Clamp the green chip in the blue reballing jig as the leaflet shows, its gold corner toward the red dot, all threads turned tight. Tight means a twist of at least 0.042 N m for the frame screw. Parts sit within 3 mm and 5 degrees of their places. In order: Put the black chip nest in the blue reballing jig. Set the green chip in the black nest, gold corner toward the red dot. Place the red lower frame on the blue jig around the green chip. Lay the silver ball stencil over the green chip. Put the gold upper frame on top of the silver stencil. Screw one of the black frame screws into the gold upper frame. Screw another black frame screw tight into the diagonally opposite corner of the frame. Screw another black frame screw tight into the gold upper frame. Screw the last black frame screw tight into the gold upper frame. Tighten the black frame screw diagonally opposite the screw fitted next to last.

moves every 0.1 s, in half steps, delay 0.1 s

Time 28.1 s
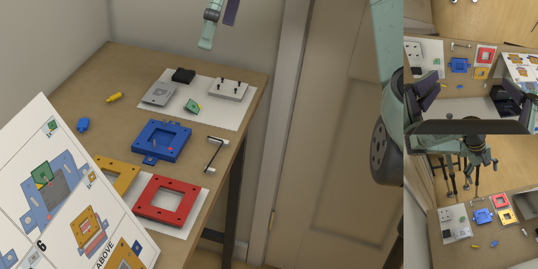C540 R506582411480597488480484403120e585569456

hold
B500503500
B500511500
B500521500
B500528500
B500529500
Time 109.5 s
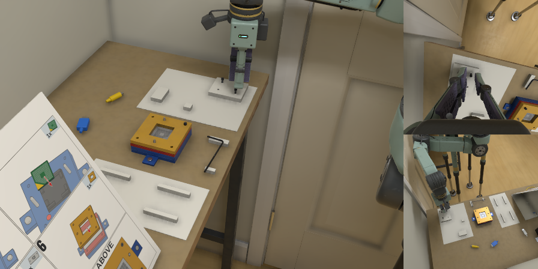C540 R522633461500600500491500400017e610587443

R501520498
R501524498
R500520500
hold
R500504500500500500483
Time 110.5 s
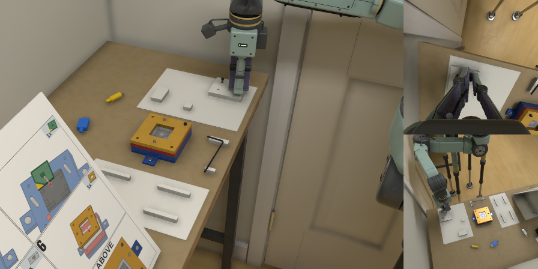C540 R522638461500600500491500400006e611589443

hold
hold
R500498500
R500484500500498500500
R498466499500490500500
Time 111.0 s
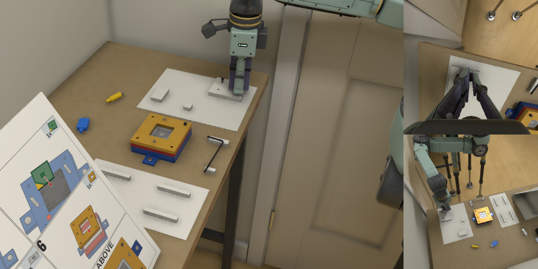C540 R522638461500600500491500400005e611589443

R486452488500456500500
R470450476500420500500e473460500
R454466462500400500500e462468505
R445480453500392500500
R441494448500394500500e447506516
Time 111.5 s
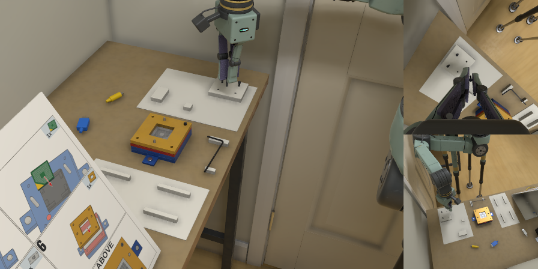C540 R514627454500600500554500416005e603583444

R439498447500392500500e446486509
R439500447500392500500e445488508
R439500447500392500500
R441502448499394502500
R439500447499392502500e437494505
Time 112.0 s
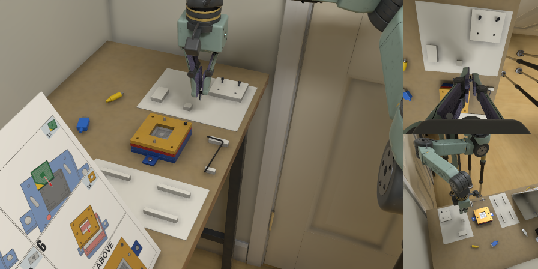C540 R500627442500600500599500486005e591582447

R441500448500394500500e437484500
R439498447500394500500e430496501
R441502448499396502500
R439500447499392502500e428512497
R439500447500392500500e432486488
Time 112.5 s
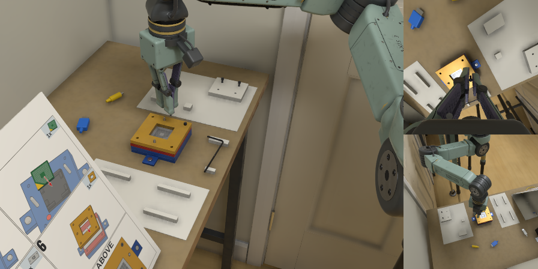C540 R483627427500600500563500578005e570584448

R441500448500394500500e431486486
R445500453501404503500
R454502462499418502500
R467506472500442500500
R479510483500464500500
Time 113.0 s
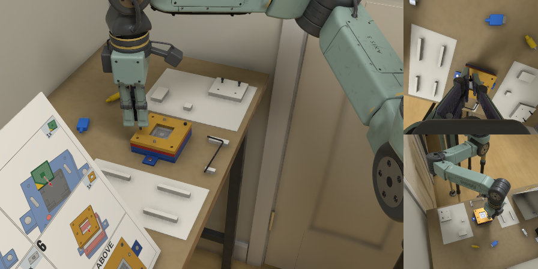C540 R471628416501600500491500600005e555584445

R491508491
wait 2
R500500500500500500500
hold
R502504501
R504506502
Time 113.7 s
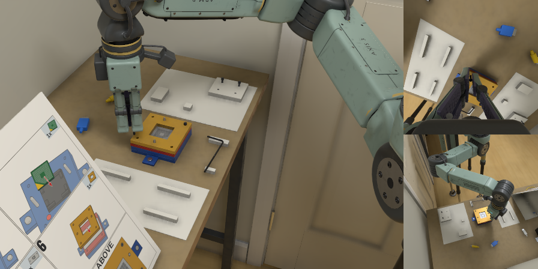C540 R470629415500600500484500599005e553585445

R505506503
R506506501
R504508500
R502510501
R500512500
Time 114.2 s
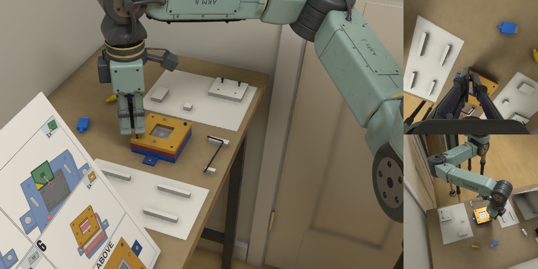C540 R471631415500600500484500599005e555586445

R500512500
R500512500
R502510501
R500510500
R500508500
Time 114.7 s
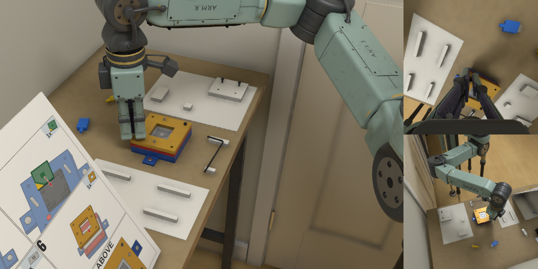C540 R471633416500600500484500599005e555587446

R500508500
R500506500
hold
hold
R499502502500548500500
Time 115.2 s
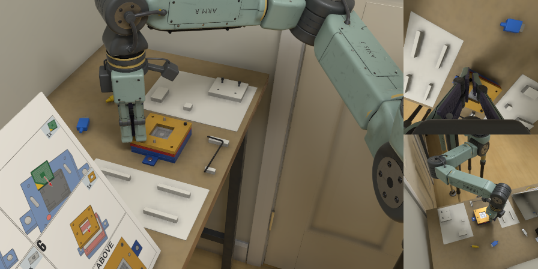C540 R471635415500600500484500599005e555588446

R500502504500596500500
R501502507500624500500
R502502505500626500500
R504502504500624500500
R504502504500626500500
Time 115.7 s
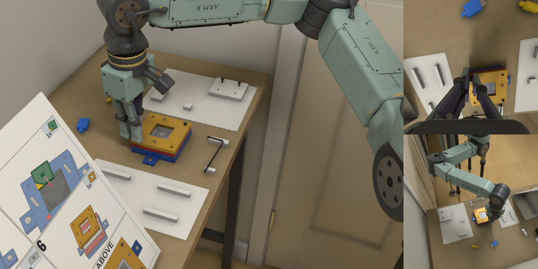C540 R471635417500600500566500575005e557582445

R505502503500624500500
R505502503500622500500
R506502501500624500500
R505502498501626498500e504488497
R505502498501626498500
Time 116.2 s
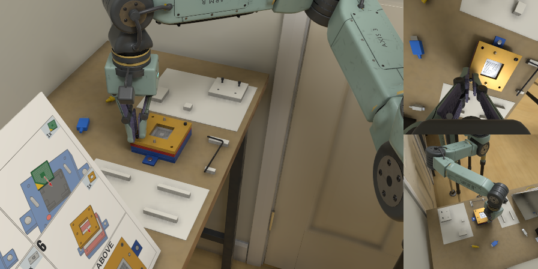C540 R473635417499600500597500476005e560576444

R504502496500622500500e501506503
R503502495500622500500e502502501
R503502495500626500500e499508502
R501502494500624500500e496504500
R499502493500624500500
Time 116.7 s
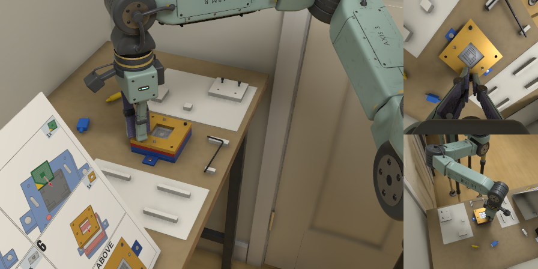C540 R474635416500600500533500406005e560576444

R498502495500626500500e496502500
R496502494500624500500
R496502496500624500500e495510502
R496502496500626500500e494502499
R495502497500624500500e493506501
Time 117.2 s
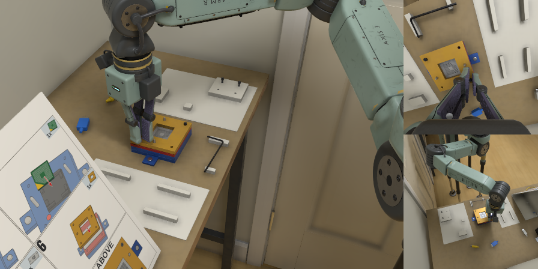C540 R473635415500600500423500436005e559576443

R494502499500624500500e493506501
R493502501500624500500
R493502501500626500500e496504500
R494502504500626500500e497502501
R494500504499618502500
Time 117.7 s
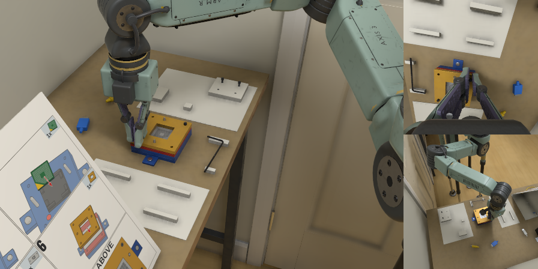C540 R472635414500600500408500540005e557576443

R496500503500574500500
R497500501502530501500
hold
hold
R500500500500500500510
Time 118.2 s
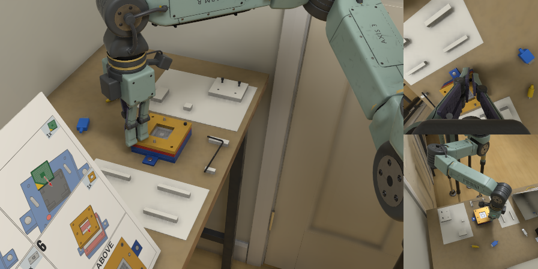C540 R471635415500600500434500576005e557573442

R500500500500500500507
hold
R500502500
R500502500500492500500
R503500499500452500500
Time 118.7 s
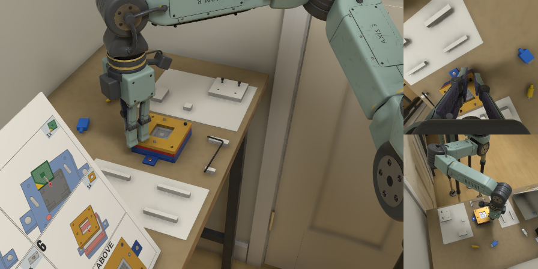C540 R471635415500600500434500575013e557573442

R505498498500408500500e501532512
R504498500500384500500
R504498500500378500500
R504500502500378500500
R504500502500376500500
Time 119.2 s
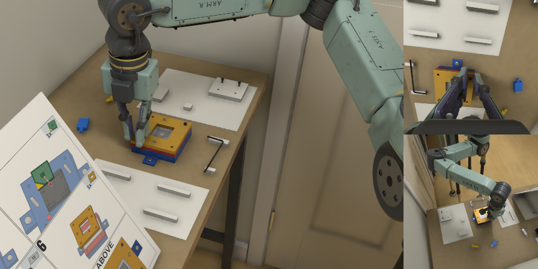C540 R472634415500600500400500500013e557581445

R503500504500378500500
R503500504500378500500
R500500504500380500500
R499500502500380500500
R499500502501378498500e496506500
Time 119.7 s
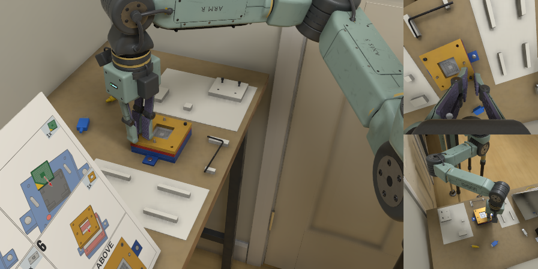C540 R473634416500600500453500412013e557588446

R497500501500378500500e498498499
R497500501500376500500
R498500499500380500500e496506500
R498502499500378500500e499490497
R499500497500376500500
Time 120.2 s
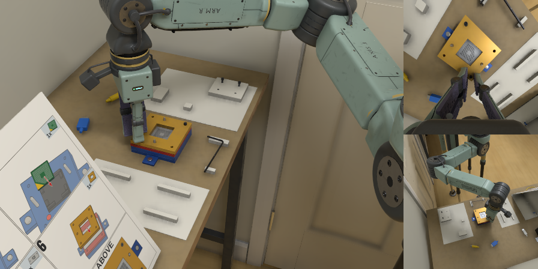C540 R472634416500600500546500411013e556589446

R499500497500376500500
R500500496500376500500e500500500
R504500497500380500500e507486499
R505498498500380500500
R503502499500376500500
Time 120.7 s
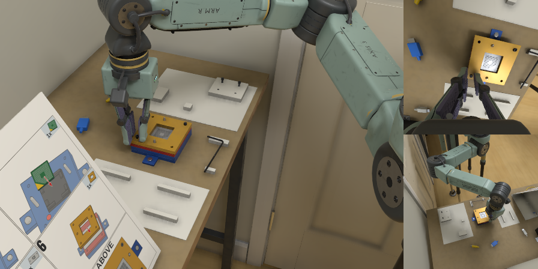C540 R472634415500600500600500509013e556588446

R503504499500378500500e502502501
R504502502500378500500e509490500
R505500503500376500500
R504502504500376500500
R504502506500386500487
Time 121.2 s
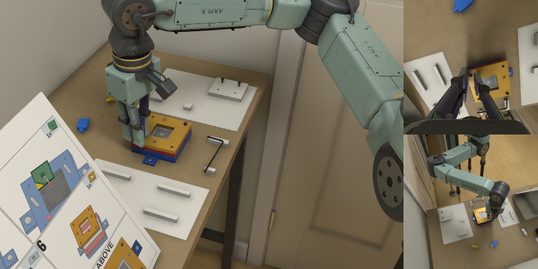C540 R473635415500600500538500592013e557590447

R503500504500426500500
hold
R500500500
hold
hold
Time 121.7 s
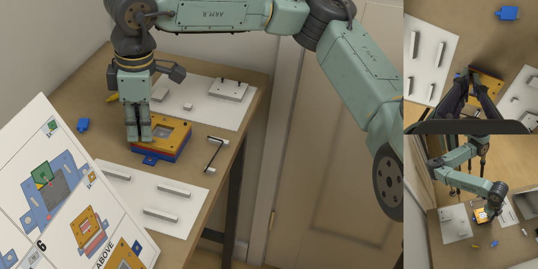C540 R474635416500600500496500600006e557592447

R500500500500508500500
R499500497500548500500
R498500495500592500500
R498500495500618500500
R496500494500622500500
